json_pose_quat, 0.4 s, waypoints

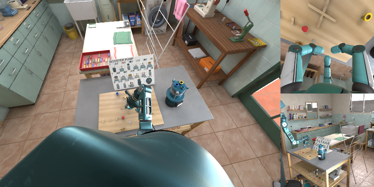R 353 272 146, 1 0 -100, 67 -75 0, 23, tips 0 -20 136, 17 10 136, -17 10 136. Base. Head 34 57. Camera 87 39 900, 45 31 -84, 56 -83 0
{"arm": {"position": [0.353, 0.272, 0.146], "rotation": [0.002, 0.934, 0.356, 0.002], "gripper": 0.023, "thumb": [0.000, -0.020, 0.136], "index": [0.017, 0.010, 0.136], "middle": [-0.017, 0.010, 0.136]}, "base": [0.000, 0.000, 0.000], "head": [0.600, 0.999]}

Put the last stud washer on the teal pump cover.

{"arm": {"position": [0.273, 0.268, 0.042], "rotation": [-0.003, 0.853, 0.521, 0.001], "thumb": [0.000, -0.021, 0.136], "middle": [-0.018, 0.011, 0.136]}}
